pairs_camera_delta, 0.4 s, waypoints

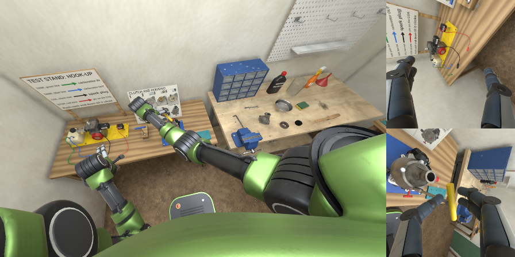R -183 -83 866, 57 -10 81, 47 -77 -43, 26, tips 0 -22 145, 12 21 147, -12 21 146. L -458 162 706, -46 -17 87, 39 84 38, 126, tips 0 75 145, 12 -74 147, -12 -74 147. Base. Head -12 58. Camera 1834, 0 -53 -85

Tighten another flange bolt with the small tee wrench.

R: position x=-8 y=+0 z=-13 grip=+1 thumb thumb_x=+0 thumb_y=+0 thumb_z=+0 index index_x=+0 index_y=+0 index_z=+0 middle middle_x=+0 middle_y=+1 middle_z=+0 | L: position x=+0 y=+0 z=+0 | base forward=+0 left=+0 turn_left=+0.0
